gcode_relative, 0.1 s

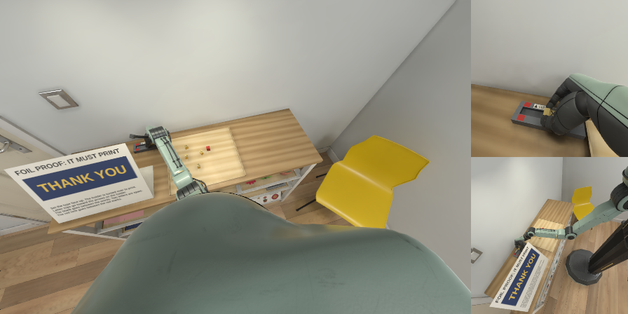R 793 259 41, 9 54 -84, 98 -18 -1, 7, tips 20 39 149, 21 77 150, 8 53 78, -13 50 69. Base. Camera 94 -24 791, 49 -18 -85, -35 -94 0

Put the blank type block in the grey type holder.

G91 G1 X-0.3 Y-0.5 Z4.2 A0.0 B0.0 C0.0 S7.6
M100 (thumb) -0.1 -1.1 0.2
M100 (index) -0.1 1.0 0.3
